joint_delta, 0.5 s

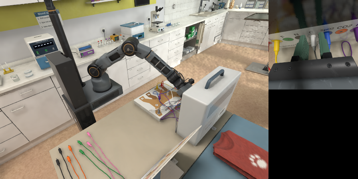R joints 55 52 80 -100 30 -58, 372 -602 121, 0 -85 -53, -100 1 -1, 26. Torso joints 575. Base. Camera -299 -886 699, 49 65 -58, 75 -65 -8

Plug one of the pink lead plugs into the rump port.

R476353629633604455534 B500500500
